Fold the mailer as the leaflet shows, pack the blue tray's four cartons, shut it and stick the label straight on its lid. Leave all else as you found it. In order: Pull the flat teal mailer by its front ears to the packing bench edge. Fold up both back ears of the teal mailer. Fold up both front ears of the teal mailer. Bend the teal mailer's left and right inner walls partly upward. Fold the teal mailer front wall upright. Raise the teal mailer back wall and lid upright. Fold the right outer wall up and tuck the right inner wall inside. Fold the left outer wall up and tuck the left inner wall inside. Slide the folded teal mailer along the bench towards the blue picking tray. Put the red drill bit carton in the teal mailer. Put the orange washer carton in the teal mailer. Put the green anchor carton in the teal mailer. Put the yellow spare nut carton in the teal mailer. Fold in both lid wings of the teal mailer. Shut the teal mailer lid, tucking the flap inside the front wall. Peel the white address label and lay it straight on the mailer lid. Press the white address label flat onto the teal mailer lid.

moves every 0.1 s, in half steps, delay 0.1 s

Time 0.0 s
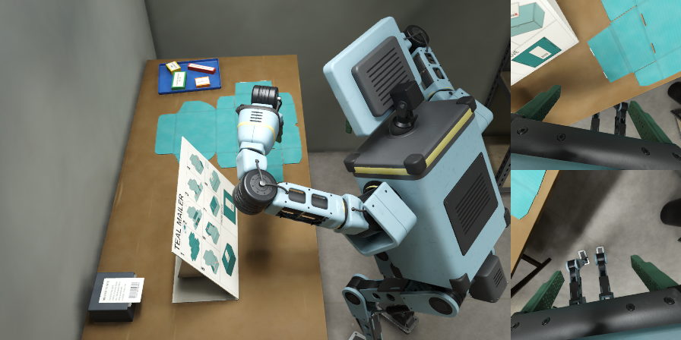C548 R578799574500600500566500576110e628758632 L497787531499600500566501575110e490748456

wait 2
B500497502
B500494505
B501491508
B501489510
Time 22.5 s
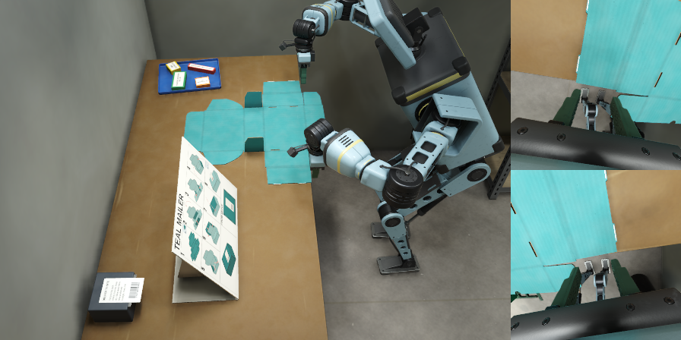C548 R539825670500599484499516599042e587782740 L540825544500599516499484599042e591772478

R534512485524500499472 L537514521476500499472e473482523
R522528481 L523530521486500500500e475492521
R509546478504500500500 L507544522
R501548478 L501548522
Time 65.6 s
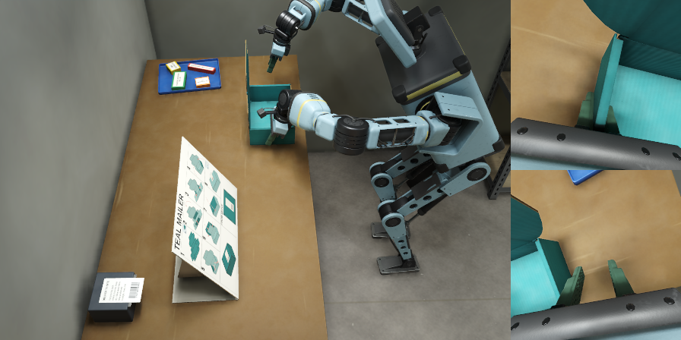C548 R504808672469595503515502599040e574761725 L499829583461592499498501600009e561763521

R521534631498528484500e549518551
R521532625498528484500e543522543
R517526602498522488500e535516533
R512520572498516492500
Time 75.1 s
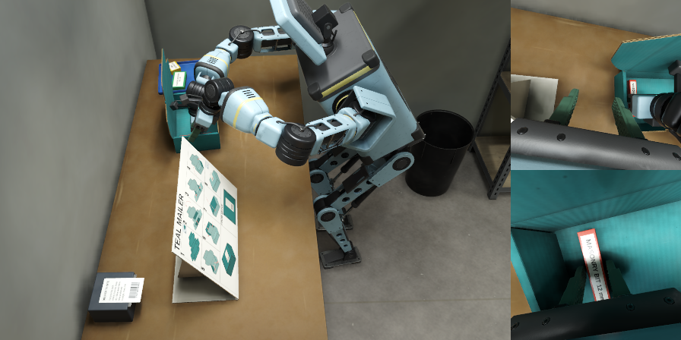C548 R432831593483598498489500599034e477771663 L436789556450587504508500600056e519750501

R500434500
R500402502
R500388512500504500500
R499404548500520500500
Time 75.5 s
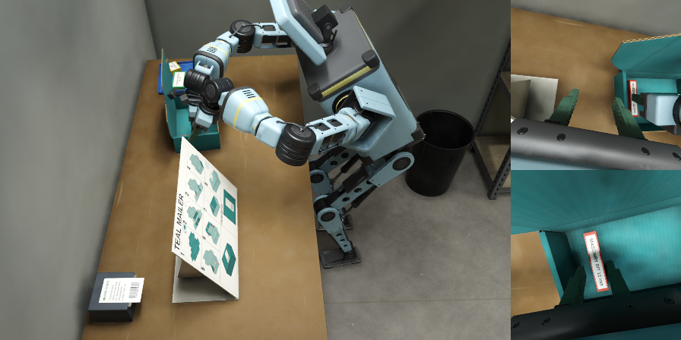C548 R432815593482598498489500599034e478765663 L436789556450587504508500600056e519750501

R500434586500538500535
R497468614500552500500
R499490626500560498500
R499502628500564498500
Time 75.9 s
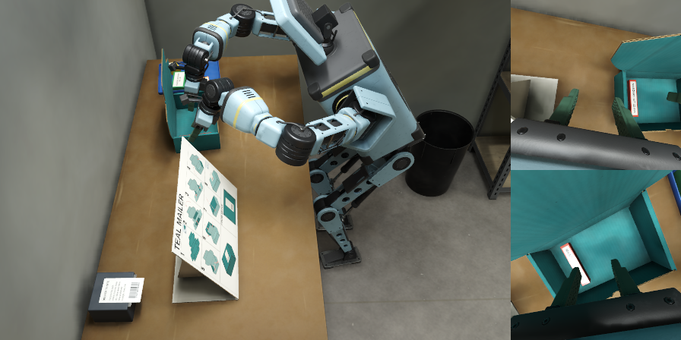C548 R431803609482598502514500599050e478756676 L436789556450587504508500600056e519750501

R499502628500564500500e512486598
R501500630500564500500
R501502628500564498500
R501512626500564498500
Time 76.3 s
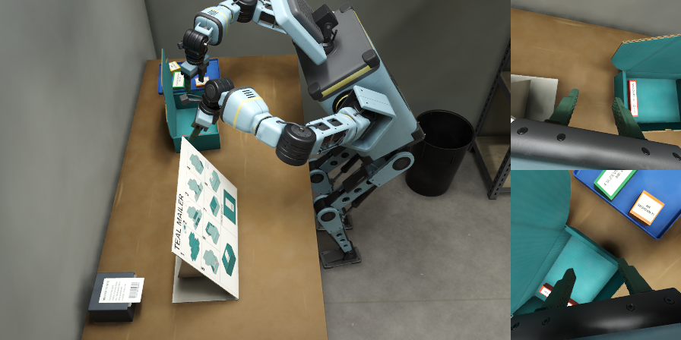C548 R431803641486598511562501578069e480754698 L436789556450587504508500600056e519750501

R503522624500564500500
R507538618502564500500
R511552610502562498500
R510550586500550498500e523520555
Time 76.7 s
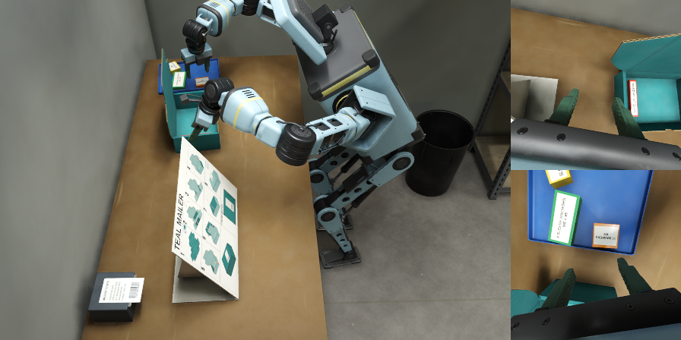C548 R431809667493598516591500540069e485757716 L436789556450587504508500600056e519750501

R506538562500536500500e515512534
R503520530500520500500
hold
R500500500
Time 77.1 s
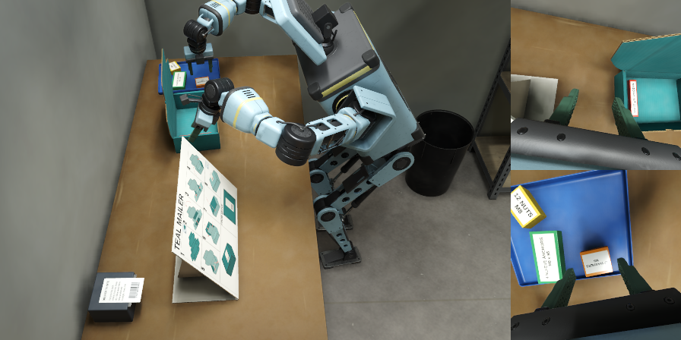C548 R432816678497599517598500518069e488760725 L436790556450587504508500600056e519750501

hold
R500502500
R500520498
R500540496
R500554498
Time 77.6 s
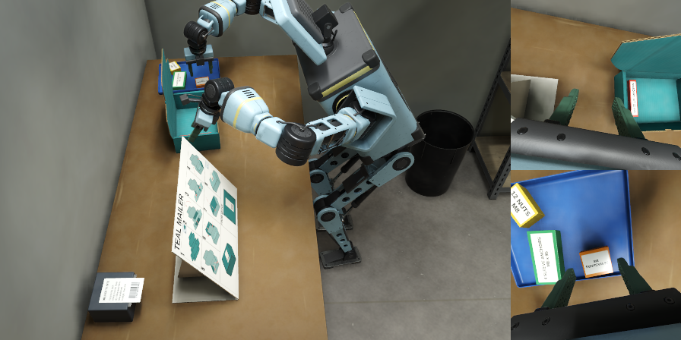C548 R432819678497599517598500519069e488761725 L436789556450587504508500600056e519750501

R500556498500500500497
R500546500
R500530500500500500497
R500514500
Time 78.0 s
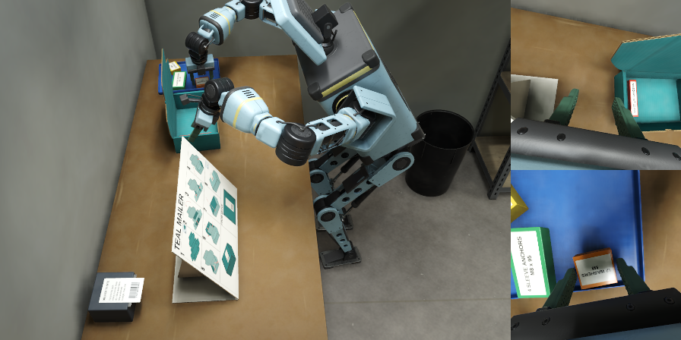C548 R432829677497598517598500519063e487766725 L436790556450587504508500600056e519750501

R500504500500500500497
hold
R500498500500500500497
hold
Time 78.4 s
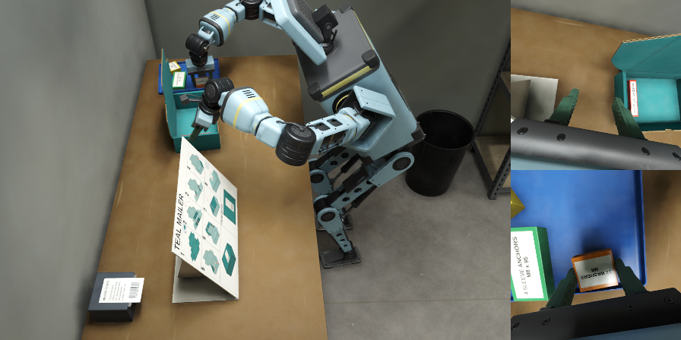C548 R432830677497598517598500519058e487767725 L436789556450587504508500600056e519750501

R500500500500500502497
hold
R500500500500500500500
R500500500500500500497
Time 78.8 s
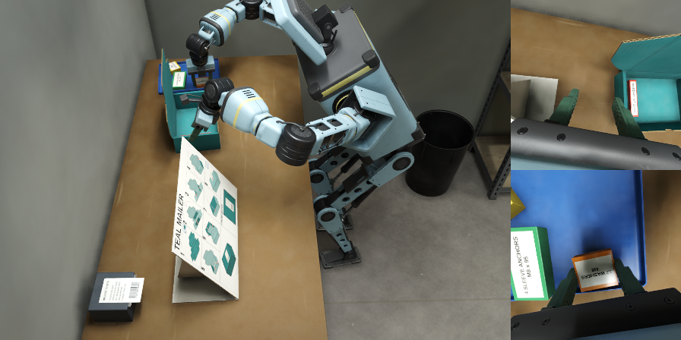C548 R432830678497598517598500519057e487767725 L436789556450587504508500600056e519750501

R500494500
R500466500500500500500
R500436496500498500500
R500414480500486500500e502460488
R503410462500470500500e500454480
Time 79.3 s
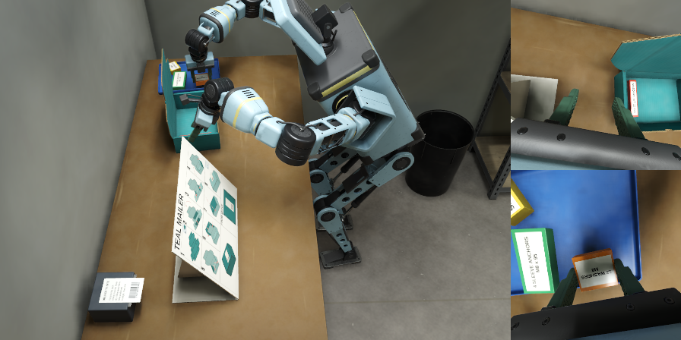C548 R432823677496598517598500519057e487764725 L436790556450587504508500600056e519750501

R503426446500450500500e495462472
R504448434500436500500
R504464426500428500500
R504470424500426500500
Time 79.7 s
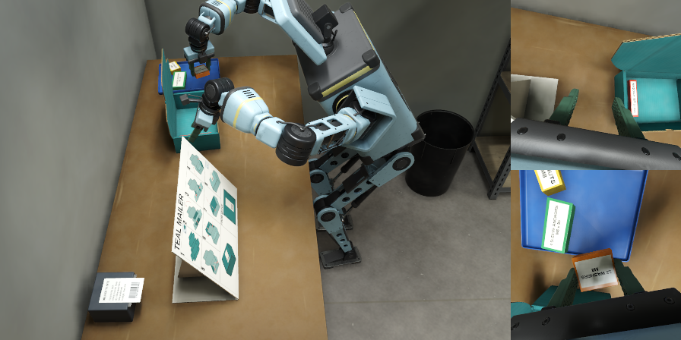C548 R433808667491599515586500551057e487756720 L436790556451587504508500600056e519750501

R504480420500428500500
R504488418500428500500
R506494418500426500500e483496456
R506498418500426500500e485498458
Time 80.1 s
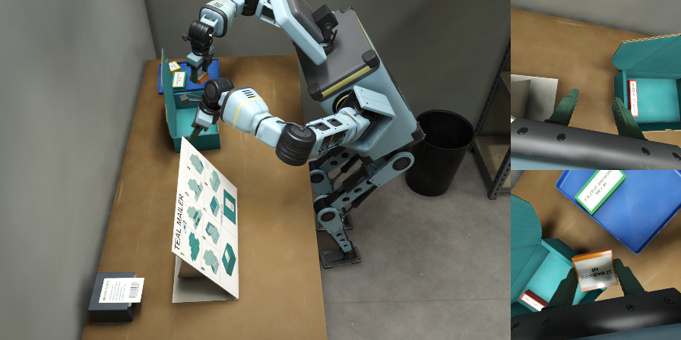C548 R434803652485598509553500585057e483755712 L436789556450587504508500600056e519750501

R506508418500428500500e485508460
R508526424500432500500e483516460
R505566444500458500500
R503600468
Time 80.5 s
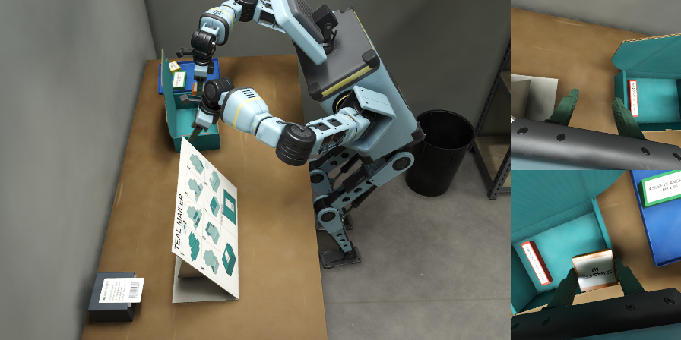C548 R436806632483599500496500600057e480757702 L436790556450587504508500600056e519750501

R502606486500498500500
R500584498
R500556500
R500536502
